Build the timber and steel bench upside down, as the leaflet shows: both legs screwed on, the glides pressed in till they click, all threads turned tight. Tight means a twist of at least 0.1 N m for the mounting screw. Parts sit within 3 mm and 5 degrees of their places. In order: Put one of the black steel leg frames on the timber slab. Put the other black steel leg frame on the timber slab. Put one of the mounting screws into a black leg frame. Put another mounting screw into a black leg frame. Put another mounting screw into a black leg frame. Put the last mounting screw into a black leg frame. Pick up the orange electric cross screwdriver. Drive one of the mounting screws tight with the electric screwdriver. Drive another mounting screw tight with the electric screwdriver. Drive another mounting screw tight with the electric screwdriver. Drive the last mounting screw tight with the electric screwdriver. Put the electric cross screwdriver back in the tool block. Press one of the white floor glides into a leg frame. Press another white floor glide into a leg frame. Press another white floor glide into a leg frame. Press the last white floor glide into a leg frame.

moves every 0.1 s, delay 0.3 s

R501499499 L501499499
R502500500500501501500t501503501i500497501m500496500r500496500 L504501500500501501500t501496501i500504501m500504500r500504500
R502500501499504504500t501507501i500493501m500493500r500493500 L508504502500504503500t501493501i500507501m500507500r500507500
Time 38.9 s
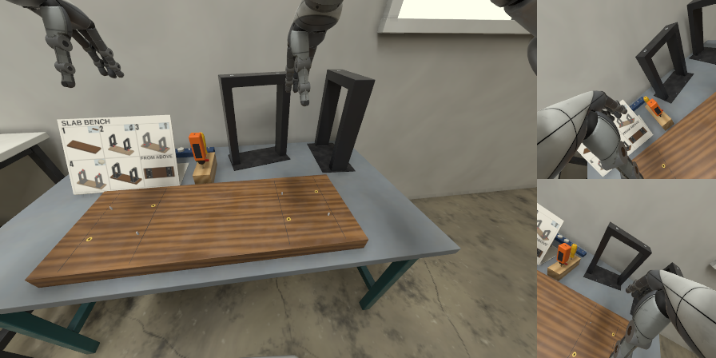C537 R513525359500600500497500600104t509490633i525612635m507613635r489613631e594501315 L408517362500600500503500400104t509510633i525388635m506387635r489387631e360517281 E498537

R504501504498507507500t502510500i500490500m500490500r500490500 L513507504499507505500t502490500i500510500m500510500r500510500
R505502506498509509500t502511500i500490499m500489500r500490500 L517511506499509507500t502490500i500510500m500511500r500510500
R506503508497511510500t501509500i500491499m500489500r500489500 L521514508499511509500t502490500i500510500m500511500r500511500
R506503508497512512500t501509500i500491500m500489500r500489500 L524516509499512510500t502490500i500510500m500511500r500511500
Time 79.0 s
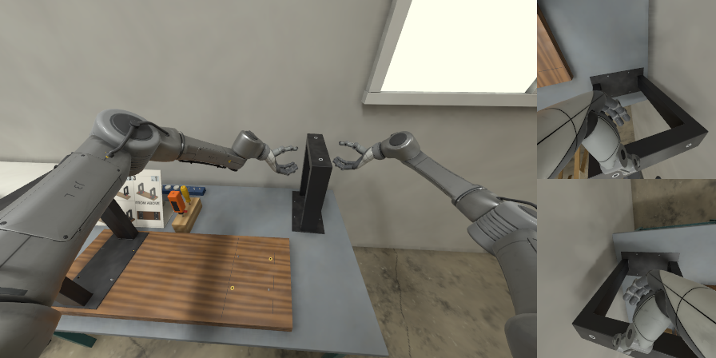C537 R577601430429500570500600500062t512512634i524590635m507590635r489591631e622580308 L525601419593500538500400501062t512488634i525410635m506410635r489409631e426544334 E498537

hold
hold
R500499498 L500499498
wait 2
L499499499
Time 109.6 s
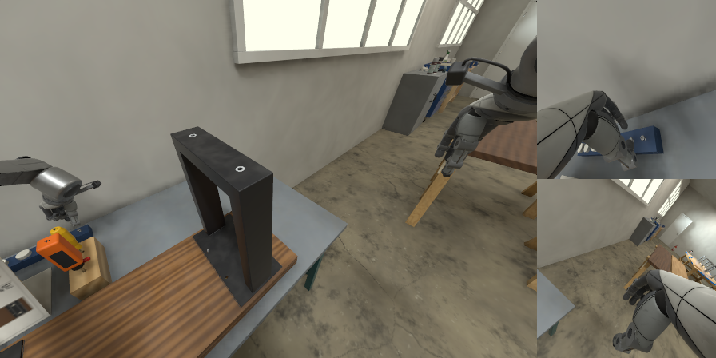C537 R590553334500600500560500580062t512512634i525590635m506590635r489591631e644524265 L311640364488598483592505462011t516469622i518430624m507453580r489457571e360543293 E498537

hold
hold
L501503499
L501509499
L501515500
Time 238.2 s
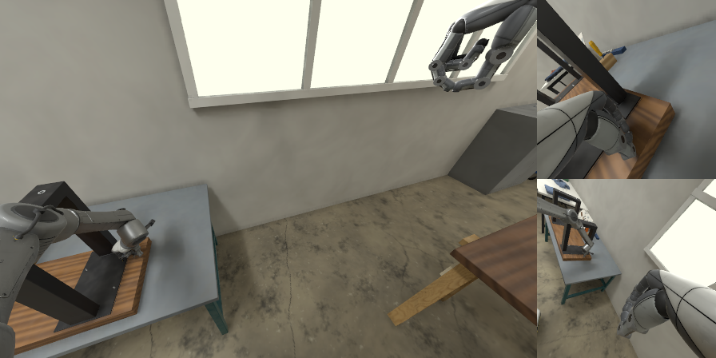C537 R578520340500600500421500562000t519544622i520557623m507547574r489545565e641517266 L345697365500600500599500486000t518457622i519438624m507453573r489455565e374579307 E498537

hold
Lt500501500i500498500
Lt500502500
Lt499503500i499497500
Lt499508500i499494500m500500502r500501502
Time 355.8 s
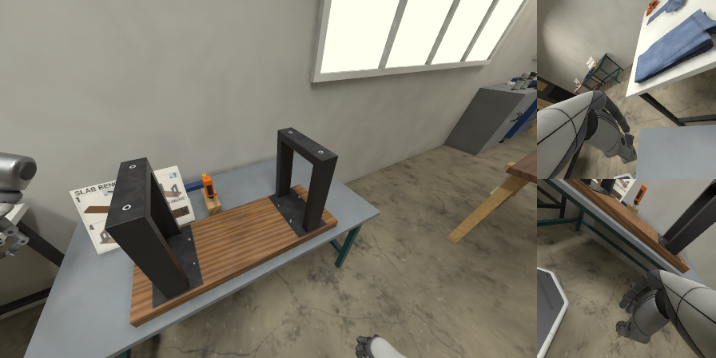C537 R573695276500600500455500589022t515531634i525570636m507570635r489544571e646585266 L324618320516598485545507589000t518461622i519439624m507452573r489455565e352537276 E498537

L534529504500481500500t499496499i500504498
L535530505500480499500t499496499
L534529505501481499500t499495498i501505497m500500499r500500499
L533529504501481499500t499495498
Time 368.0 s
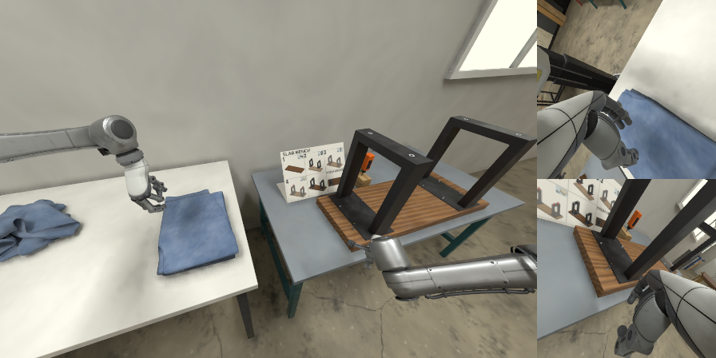C537 R592663346505600500566497575022t515524622i517577624m507547580r489544571e640568289 L412608366523586546490455589037t514476634i526424635m506422635r489456571e361536294 E498537

R502494531501519498500t501504500i501494500 L541497503508504501500t500497500m500503500e515495517
R501495530501519498500t501507500 L541497502508504501500t500499500i500501500e515496517
R501496527501519499500 L540497502508504501500t500494499i499502500m500503499r500500498
R501497525501519499500t501505500 L540497502508504501500t500499500i500501500m501501500r500500501
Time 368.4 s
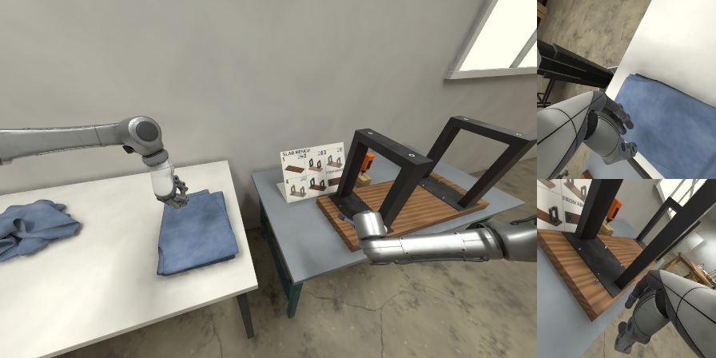C537 R594660361506600500584495554014t516528623i518568624m507547580r489544571e633570299 L430606368524581554495446584023t515470634i526431635m506431635r489456571e367534300 E498537

R501500523500518498500t500502499i500498499 L539498501507503501500t500498500i500501500r500500501
R500500522501518498500t500504499i500495498m500500498r500500498 L538498501508503501500t500495499i500503499m500503499r500500498
R500501520501519499500t500501500i500499500m500500501r500499500e476508521 L538497501508504501500t500500501i500499500m500499500r499500500
R501503517501519499500t500503499i500498499m500500499r500500499 L537497501508504501500t500501500i500499500m500499500r500500501
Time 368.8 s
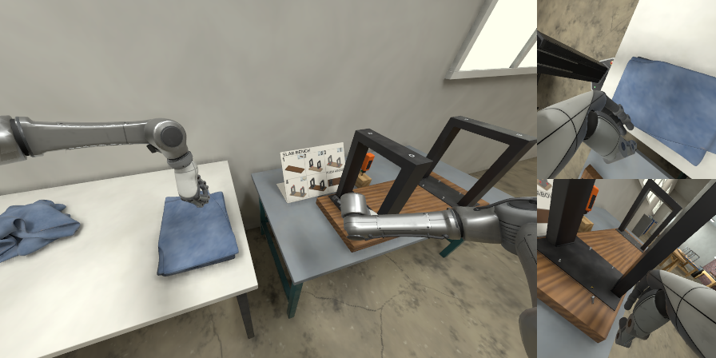C537 R595660372507600498596493528006t517534622i519565624m507547580r489544571e624574308 L447606370525575561501437577018t516467634i526433635m507432635r489456571e374533307 E498537

R501503515501518498500t500501501i500502501m500500501r500500501 L537498501508504501500m500498501r500500502e526493518
R501504513501518498500t500501500 L537498501508504501500t500501500e528493518
R501506511501518499500 L537498501508504502500
R501507509501518499500 L535499502508503502500
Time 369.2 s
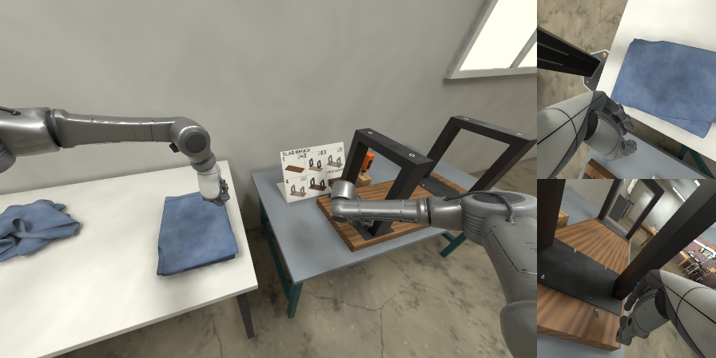C537 R595661380508600497600492501002t517536622i519563623m507547579r489543570e615578316 L463605371527568568506428569017t516466634i526432635m507432635r489456572e384530315 E498537

R501508507501519499500 L535498502508503501500
R502509505501519499500 L534498502508504501500
R502510503501518498500 L533498503508504501500
R502510501501518498500 L532499503507504501500
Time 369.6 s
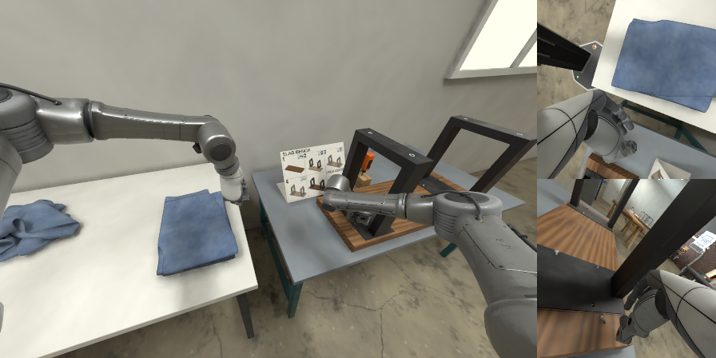C537 R596664384508600496596491473003t517537622i519565624m507547580r489543571e606583320 L479604373529560575511420560018t516467634i526432635m507432635r489456572e396527321 E498537

R502509499501516499500 L529499503507503501500
R503508498501513499500 L524499502506502501500
R502505498500510499500 L517499501504502501500
R500503498500507500500 L511498500503502501500
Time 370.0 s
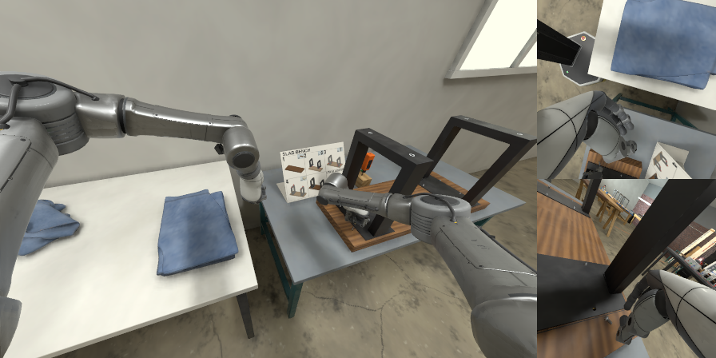C537 R597669385508599494585490449003t517537622i519565624m507547580r489543571e597588323 L493604375532552579516415550018t516467634i526432635m507432635r489456572e408526326 E498537

L504498500
hold
hold
hold
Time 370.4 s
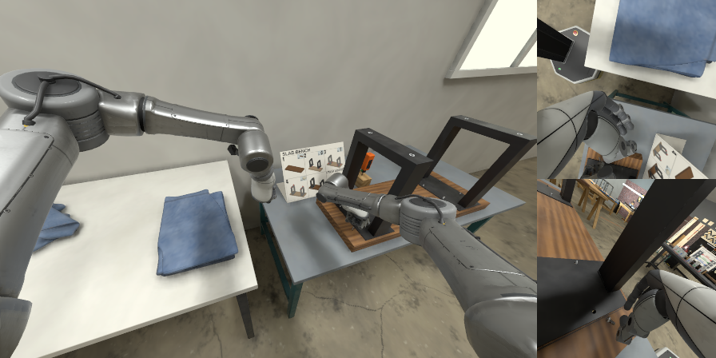C537 R598672385508599493579490440003t517537622i519565624m507547580r489543571e594591324 L499603375533549581518413546018t516467634i526432635m507432635r489456572e414526328 E498537

hold
hold
R498498499 L498499498
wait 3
R500503498
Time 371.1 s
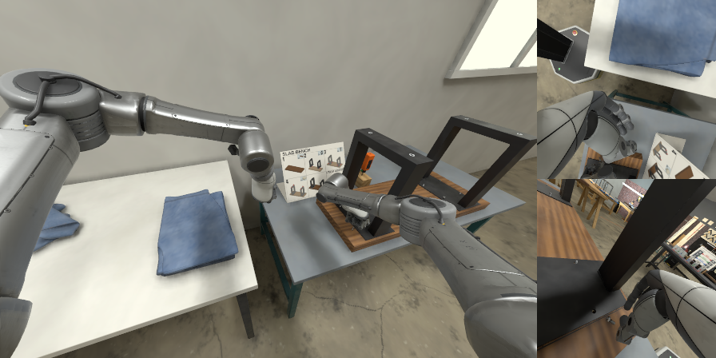C537 R597671385508599494579490440003t517537622i519565624m507547580r489543571e594590324 L499603375533549581518413546018t516467634i526432635m507432635r489456572e413526328 E498537

R500508499
R499513499
R500516499
R500514499e482508503
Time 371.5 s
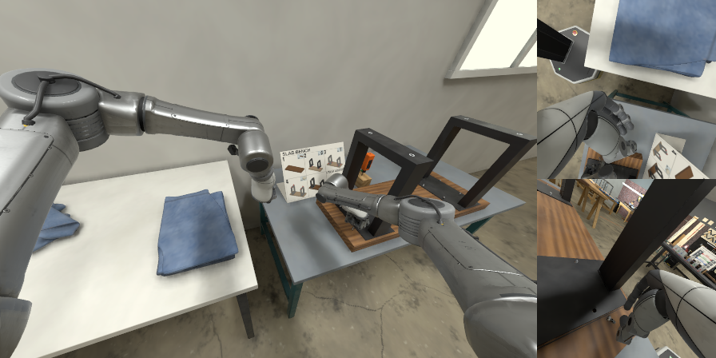C537 R597673385508599494579490440003t517537622i519565624m507547580r489543571e592592324 L498603375533549581518413546018t516467634i526432635m507432635r489456572e413526328 E498537

R500510499e485505503
R499505499
R499504498
R499501498 L499499499
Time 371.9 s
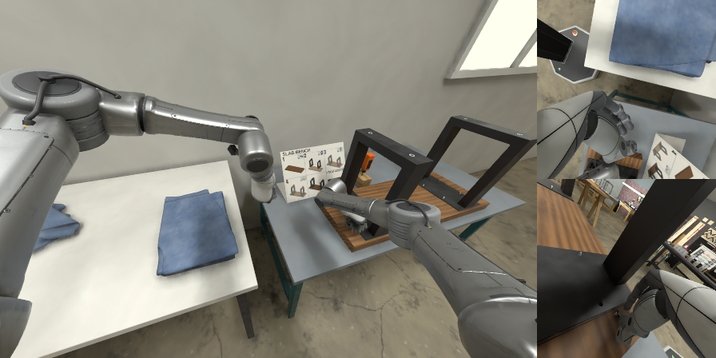C537 R597680385508599493579490440003t517537622i519565624m507547580r489543571e587595325 L499604375533549581518413546018t516467634i526432635m507432635r489456572e414526328 E498537

hold
hold
hold
R499499498
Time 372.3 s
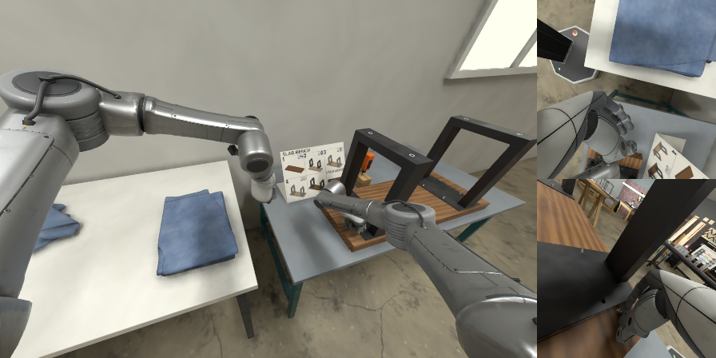C537 R598681385508599494579490440003t517537622i519565624m507547580r489543571e587596325 L498604375533549581518413546018t516467634i526432635m507432635r489456572e413526328 E498537

R499501498
R499502498
R499501498
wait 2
Rt500499501
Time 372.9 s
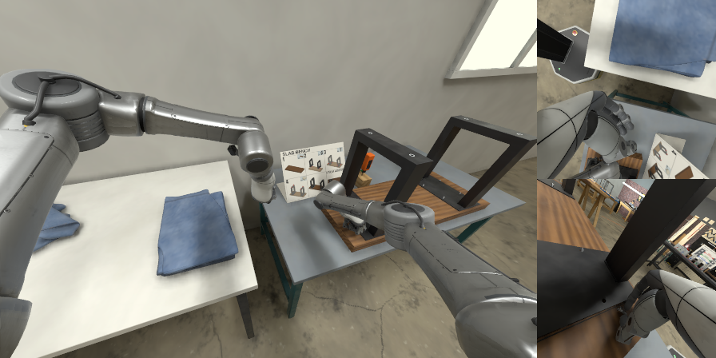C537 R597682385508599494579490440003t517537622i519565624m507547580r489543571e586596325 L498603375533549581518413546018t516467634i526432635m507432635r489456572e414526328 E498537

hold
Ri499500499
hold
Rt500499502
Ri500500501
hold
Rt500502501i500498501
Rt501505500i501495500
R500500498i501494499
Rt501505500i501494499
Rt501505500i500495500
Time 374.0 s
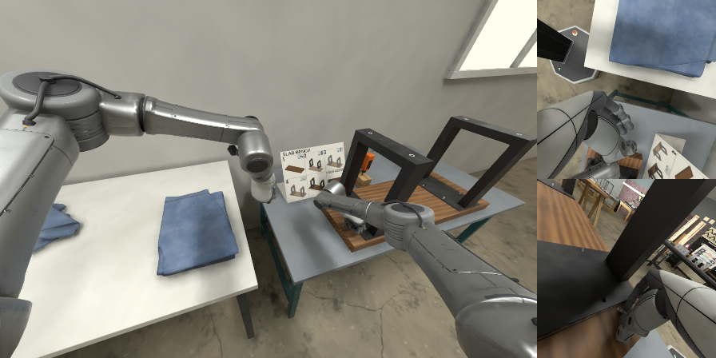C537 R597682386508599494579490440000t518539622i519563624m507547580r489543571e586596325 L498604376533549581518413546018t516467634i526432635m507432635r489456572e414526328 E498537

Rt500501500i499500500
Rt500502498i500497498m500500499r500500499
Rt500503498i501496498m500500497r500500497
Rt500504498m500500496
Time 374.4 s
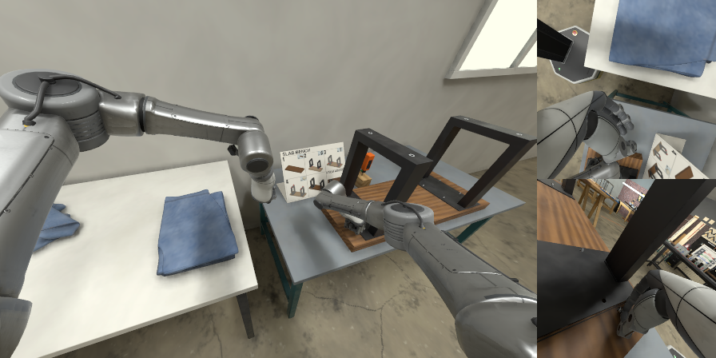C537 R597682386508599494579490440000t518544623i519558624m507547580r489543571e586596325 L498603375533549581518413546018t516467634i526432635m507432635r489456572e414526328 E498537

Rr500500497
Rt500505499m500500497r500500497
Ri500495498m500500497r500500497
Rm500500497r500500497
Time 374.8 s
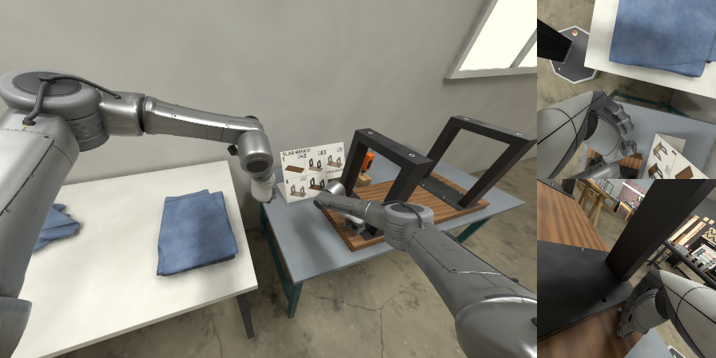C537 R597682385508599494579490440000t519543622i520558623m507547576r489543568e586596325 L498603375533549581518413546018t516467634i526432635m507432635r489456572e413526328 E498537

R499498498t500505498m500500497r500501497
hold
Rt500505498i501496498m500500497r500501497
R500496498t500503499i501498499m500501498r500501499
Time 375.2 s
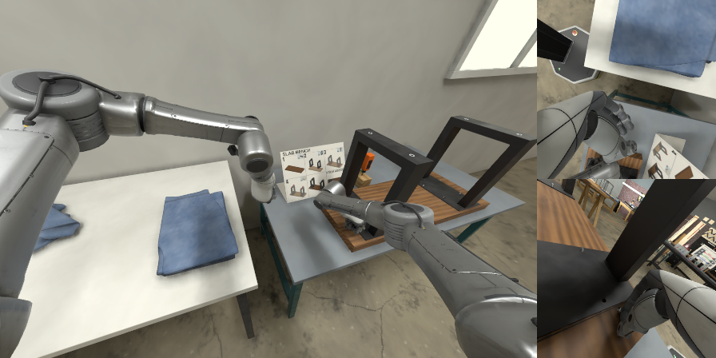C537 R597682385508599494579490440000t519544622i519558624m507547572r489544564e586596325 L498604375533549581518413546018t516467634i526432635m507432635r489456572e413526328 E498537

R500494498t500502499m500501500r500501500
R499492498t500502499i500498499m500500502r500500502
R499492498t500502499m500500503r500500502
R500492499
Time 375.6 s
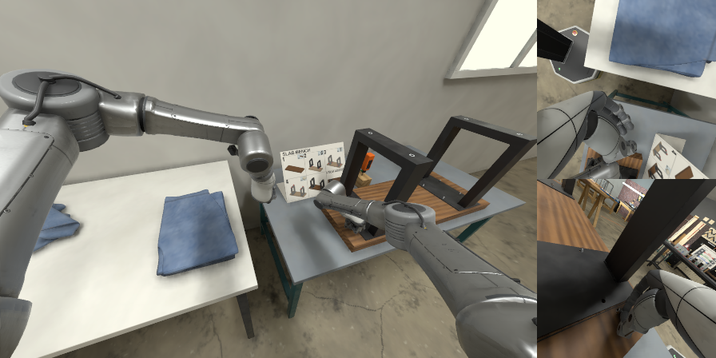C537 R597681385508599494579490440000t519544622i520558624m507548570r489545562e587596325 L498603375533549581518413546018t516467634i526432635m507432635r489456572e413526328 E498537

R500492499
R499493498
R499495498
hold
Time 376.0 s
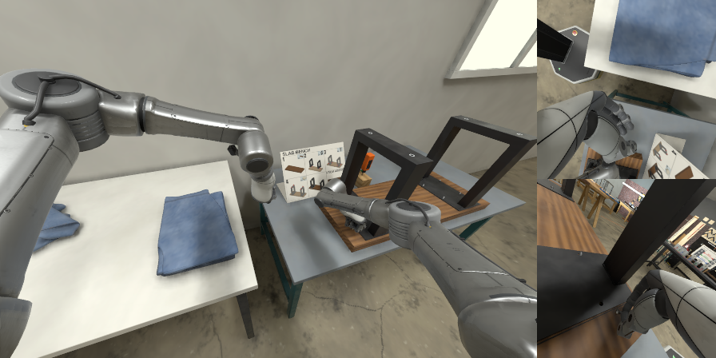C537 R597678385508599494579490440000t519544622i519558624m507548573r489545564e589594325 L498603375533549581518413546018t516467634i526432635m507432635r489456572e413526328 E498537

hold
hold
R498497498500497500500t500503499i501497499 L500500499
R498496498500494500500 L501502499
R498494499501490500500t500504499 L503504499
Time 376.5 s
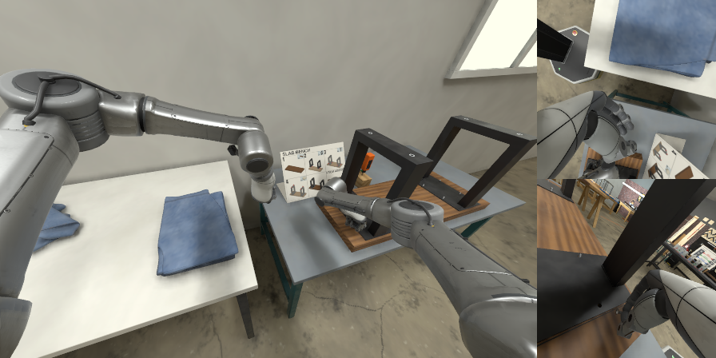C537 R597677385508599494579490440000t519544622i519558624m507548573r489545564e589594325 L498603375533549581518413546018t516467634i526432635m507432635r489456572e413526328 E498537

R497493500501486501500i500497498m500500499 L504505499501501499500
R495493500500484502500i500496498 L504505499
R495492500500483502500t500505498r500500499 L504506499
R495491500501482501500i501495498m500500498r500500498 L504507499500501499500
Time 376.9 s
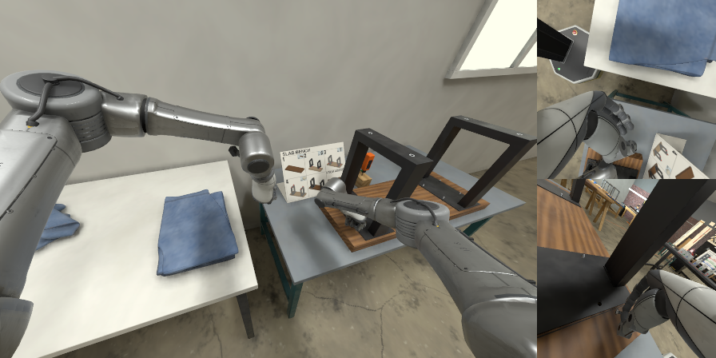C537 R597676386508600495586490449000t519544622i520558624m507548573r489545564e595592323 L500605376533549580518413546018t516467634i526432635m507432635r489456572e415527329 E498537

R495492500501481501500t501506497i501495497m500500497r500501498e514489497 L505507499
R495493500500481502500t501506497r500501498 L505507499501501499500
R495492500500482502500i501494497m500501498r500501498 L506507499
R495492500501482502500t501506498 L506508499501502499500
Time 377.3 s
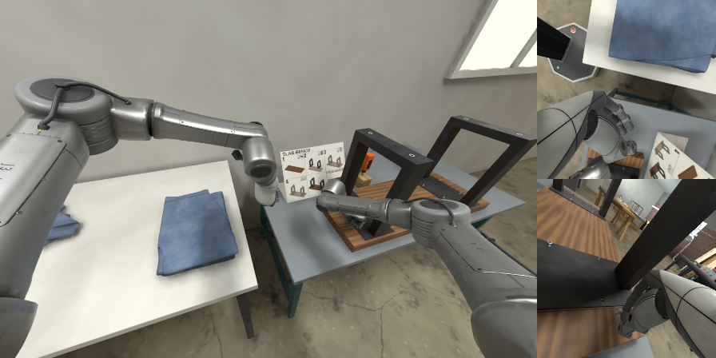C537 R595673386507600498596492473000t519544622i519558624m507548571r489545563e602588321 L502608376535548580518412545018t516467634i526432635m507432635r489456572e416530330 E498537

R495492500501482502500 L506508499501502499500
R495492500501482502500 L505508500501502499500
R494492501501482502500 L505509500501502499500
R494493501501482502500e510490496 L506509499502502499500
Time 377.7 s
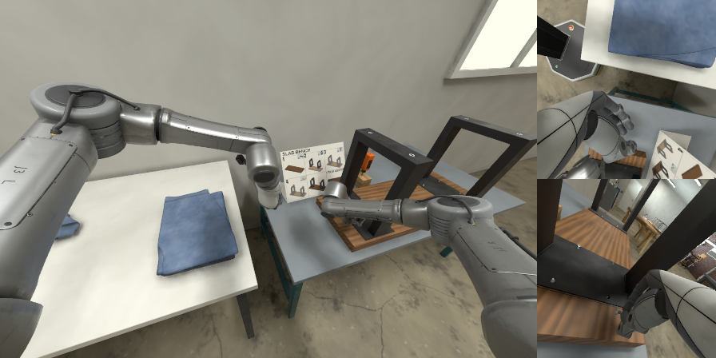C537 R593670387505600500600495501000t519544622i519558624m507549568r489546561e609583318 L505611376537547580518412543018t516467634i526432635m507432635r489456572e418532331 E498537

R494494500501482501500 L507509499502502498500
R494493500501482501500 L508510499
R494494500500481502500 L508511500501502499500
R494494500500481502500 L508512500502503498500
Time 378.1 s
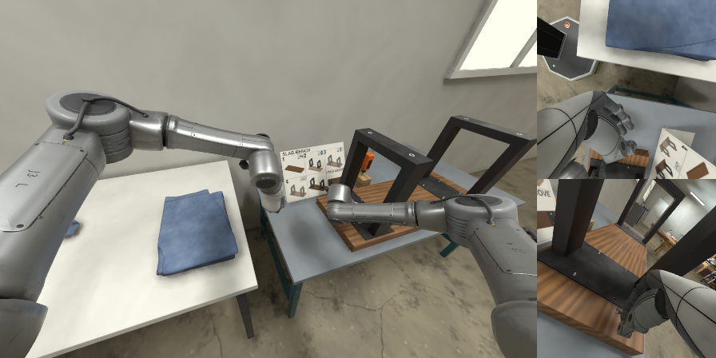C537 R590668388503600502596497527000t519544623i519558624m507549568r489546560e614579315 L508615376540545580518411541018t516467634i526432635m507432635r489456572e420535332 E498537

R493494500501482502500 L508512499502503498500
R492494500501482502500 L509513499502503498500
R492495500501482502500e508493494 L510514500503503497500
R492496500501481502500e508493494 L510516500503504497500
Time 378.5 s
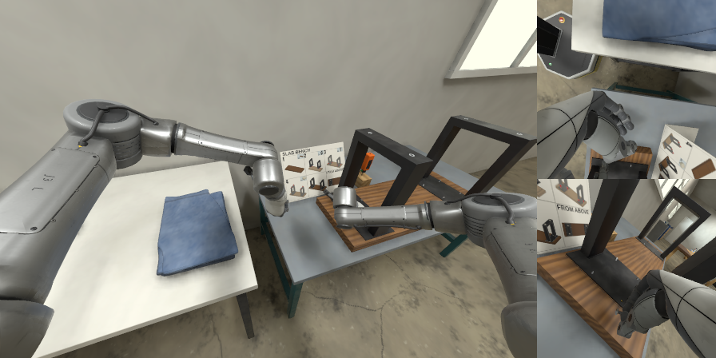C537 R588666388500600502585499553000t519544623i519558624m507549568r489546560e619576312 L512621377544542579517409539018t516467634i526432635m507432635r489456572e423540333 E498537

R492496500501482502500e507494495 L511517500503505497500
R490497499500482502500 L512519500503506497500e507516502
R490497499500482502500 L514519500504506496500
R489498499501481502500 L515521500505507495500
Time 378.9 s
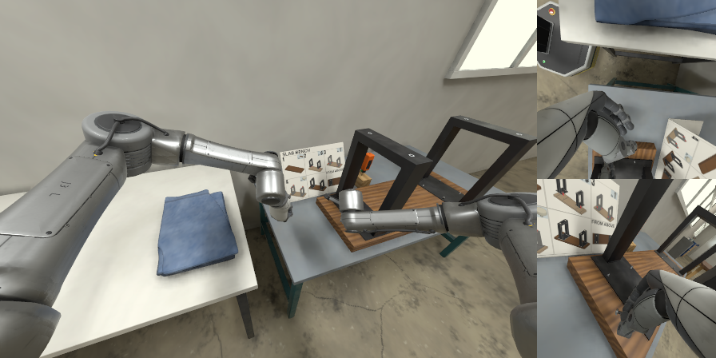C537 R584664389497600503567500574000t519544623i519558624m507549568r489546560e623573309 L517627377549537578515407535018t516467634i526432635m507432635r489456572e425546334 E498537

R488500498501482502500 L516525500506508495500
R486501498501482502500 L518527501506509494500
R485502498501482502500 L520529501507511493500
R484502498500482502500 L521531502508512492500e508537497
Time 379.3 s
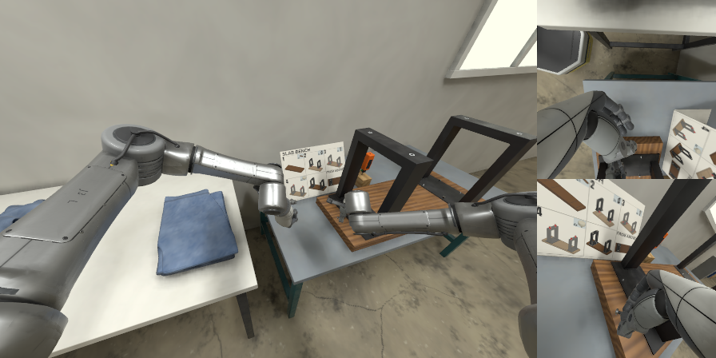C537 R580663389495600502545501589000t519544623i519558624m507549568r489546560e626571306 L524636378559529575513405527018t516467634i526432635m507432635r489456572e429555335 E498537

R483503497500481502500 L522532502509513491500e509539495
R484502498501481502500 L521531502509514491500e510539494
R485502498501482503500 L520531501509514491500e511539492
R486500498500482503500 L518528501508513492500e512537491
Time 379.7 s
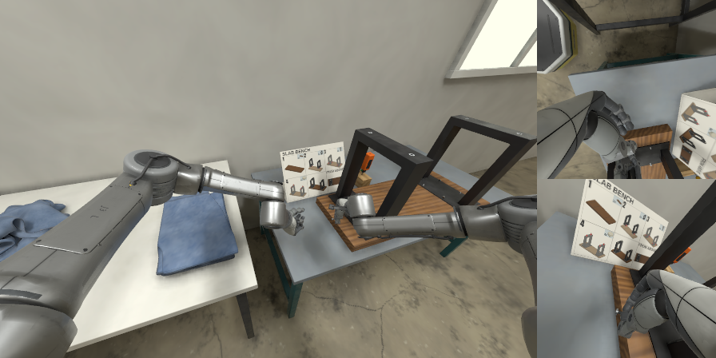C537 R573665388492600500519501598000t519544623i519558624m507549568r489546560e627572306 L534649379573515567506401516018t516466634i526432635m507432635r489456572e432571334 E498537

R487499498500482502500 L516524501508512492500
R489498499501484501500 L513519502507510493500
R492498499501487501500 L510515501506508495500
R494498499500490501500 L507511500504506496500
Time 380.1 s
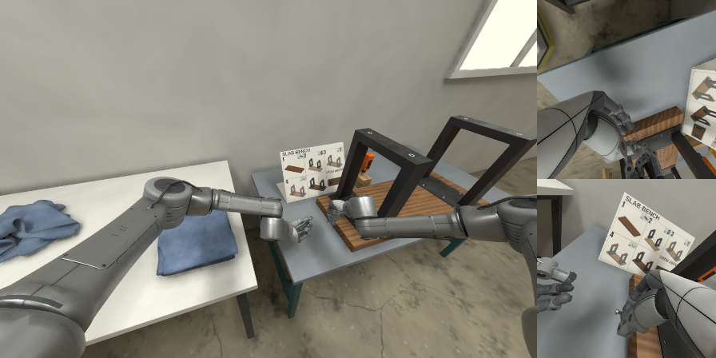C537 R567666387489599498491501600000t519544623i519558624m507549568r489546560e626570306 L543661380585498552495400503018t516466634i526432635m507432635r489456572e436587330 E498537

R495497499500493501500 L504506500503504497500
L502502500
hold
hold
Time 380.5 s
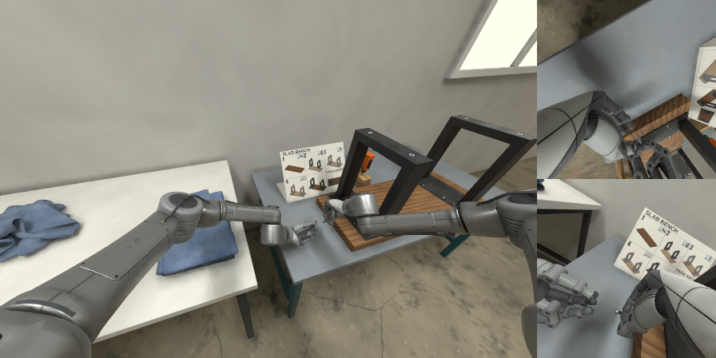C537 R564666387488599497473500596000t519544623i519558624m507549568r489546560e626568307 L548667380590487541488401497018t516466634i526432635m507432635r489456572e441592328 E498537

Rt500507497m500500499
R499499499500500501500
R498499498499500502500
R497500498498499503500
R496500497497498505500
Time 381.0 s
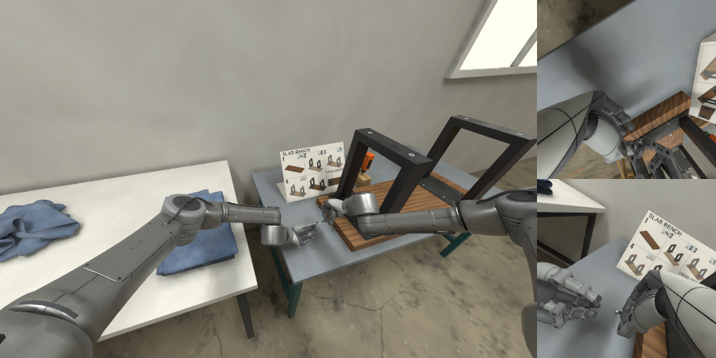C537 R563665387488599497472499596000t519544623i519558624m507549568r489546560e626568307 L549667380590487541487401496018t516466634i526432635m507432635r489456572e442592328 E498537

R494500496496498507500
R494500496496498508500
R494500496497498508500 L499499498
R496500496497499507500
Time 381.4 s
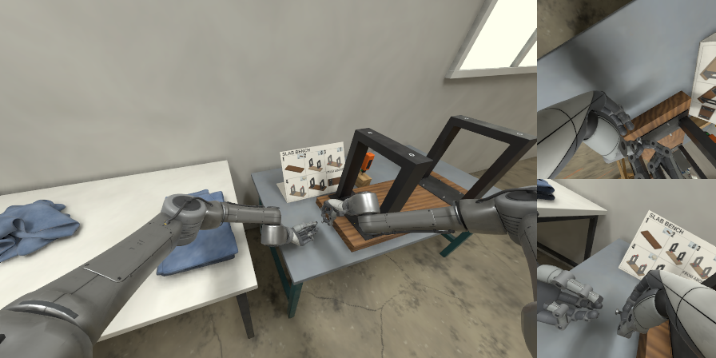C537 R562666386482598493470501595000t519544623i519558624m507549567r489546560e625567308 L549667380590487541487401496018t516466634i526432635m507432635r489456572e442592328 E498537

R496499497497499505500
R497499498498499504500
R497499498499499503500
hold
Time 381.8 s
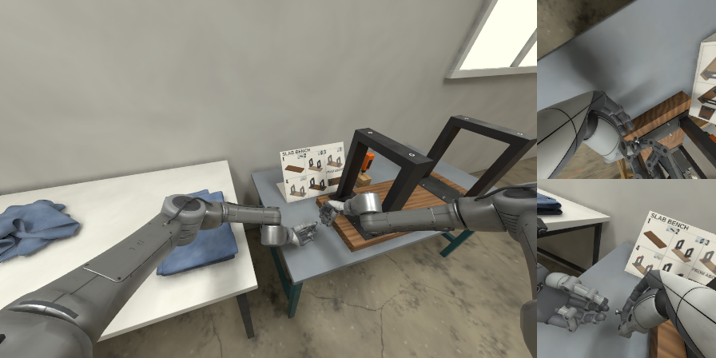C537 R560666385471595488468502595000t519544623i519558624m507549567r489546560e624566309 L549667380590487541487401496018t516466634i526432635m507432635r489456572e442593328 E498537

hold
hold
L501498500
L504498501
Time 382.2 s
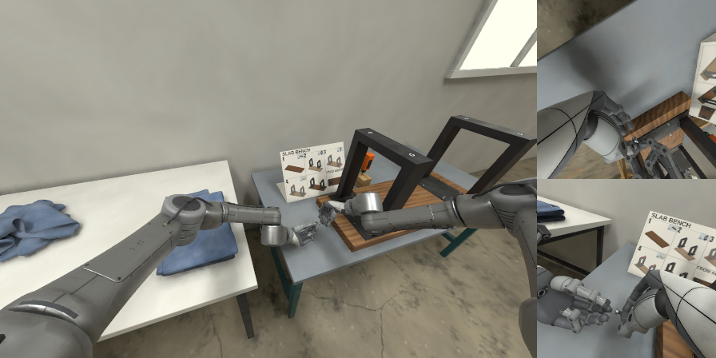C537 R559666385468594486466503594000t519544623i519558624m507549567r489546560e624565310 L549667380590487541487401496018t516466634i526432635m507432635r489456572e442593328 E498537

Rt500507497 L507498503
Rt500507497 L509498503
Rt500507497 L507497503
Rt500507497 L505497501
Rt500507497 L502498501
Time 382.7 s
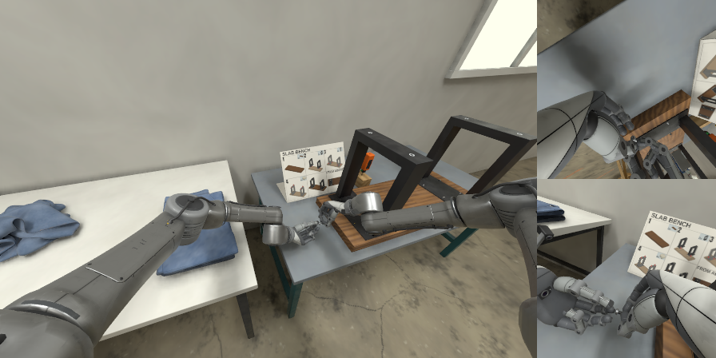C537 R559666385468594486467503594000t519544623i519558624m507549567r489546560e624565310 L551667382590487541487401496018t516466634i526432635m507432635r489456572e446591328 E498537

Rt500507497 L501499500
Rt500507497
Rt500507497 L500499498
Rt500507497
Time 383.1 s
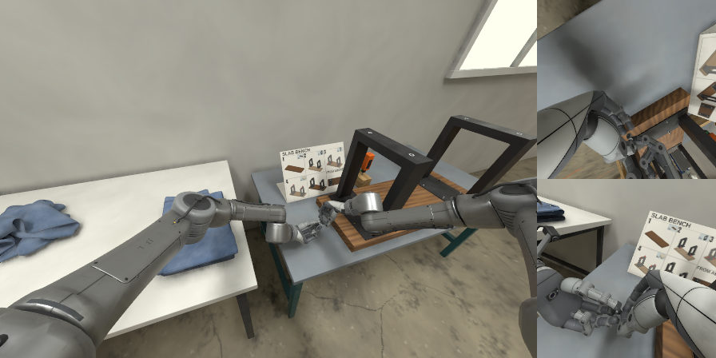C537 R559666385468594486467503594000t519544623i519558624m507549567r489546560e624565310 L553667383590487541487401496018t516466634i526432635m507432635r489456572e449591328 E498537

Rt500507497
Rt500507497 Lt500498500i500501500m500502500
Rt500507497 Lt501495500i500504500m500505500
Rt500507497 Lm500505500
Rt500507497 Lt501496500i500504500m500505500
Rt500507497 Lt501496500i500504500m500505500
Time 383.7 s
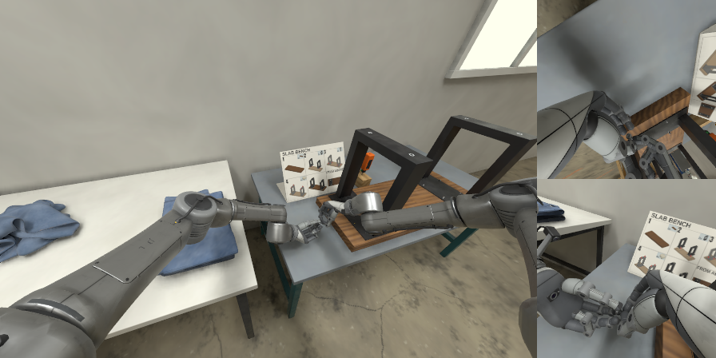C537 R559666385468594486467503594000t519544623i519558624m507549567r489546560e624565310 L554667383590487541487401496016t516466634i526433635m507433635r489456572e449591328 E498537

Rt500507497 Lt501496500i500504500m500505500
Rt500507497 Lt500501500i500504500m500506500
Rt500507497 Lt500501500i500505500m500500499
Rt500507497 Li500505500
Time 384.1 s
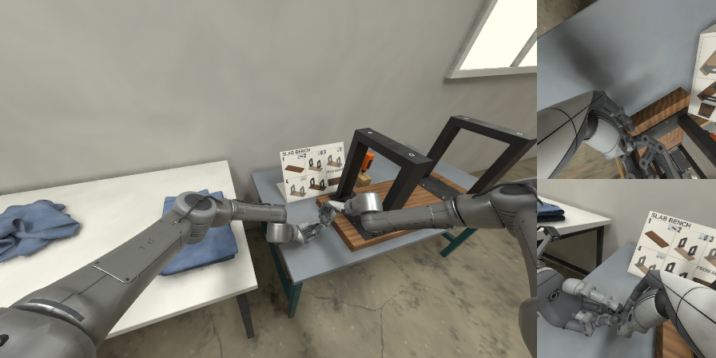C537 R559666385468594486467503594000t519544623i519558624m507549567r489546560e624565310 L554667383590487541487401496006t517461634i526438635m507439636r489456572e449591328 E498537

Rt500507497 Lt500497499i500501500m500503499
Rt500507497 Lt501493498i499500499m500506499r500500498
Rt500507497 Lt501494498r500500497
Rt500507497 Lr500500497
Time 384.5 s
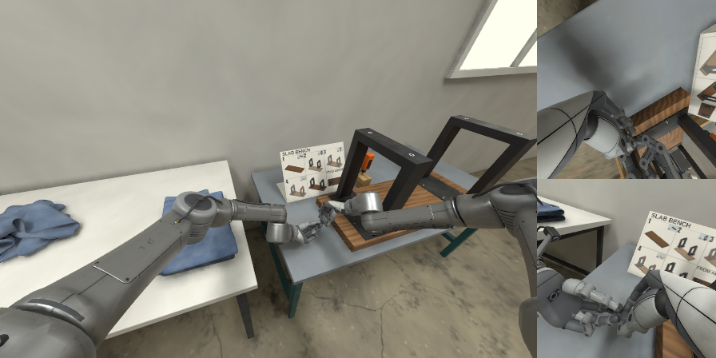C537 R559666385468594486467503594000t519544623i519558624m507549567r489546560e624565310 L554667383590487541487401496004t516462635i526443636m507440635r489456572e449591328 E498537

Rt500507497 Li500502499r500500497
Rt500507497 Lt500495499r500500497
Rt500507497 Lt500495499r500500497
Rt500507497 Lt500495499r500499498
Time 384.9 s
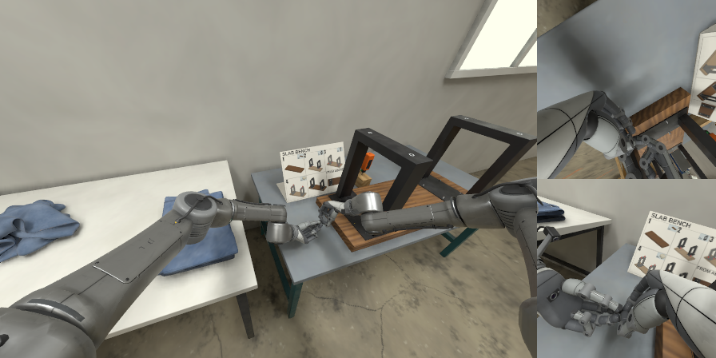C537 R559666385468594486467503594000t519544622i519558624m507549567r489546560e624565310 L554667383590487541487401496003t517461634i525441635m507442636r489456569e449591328 E498537

Rt500505498i501496498
Rt500502499i500499499
Rt500499500i500501500
hold
